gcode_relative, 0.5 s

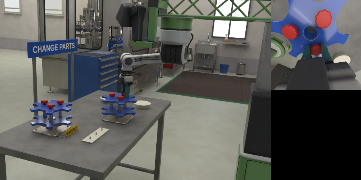R 681 -304 155, 0 1 -100, 78 -63 -1, 33. Base. Camera 60 1253 604, 33 -91 -24, -94 -35 5

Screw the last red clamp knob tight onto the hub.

G91 G1 X0.2 Y0.7 Z-0.4 A0.0 B0.0 C-57.4 S0.7
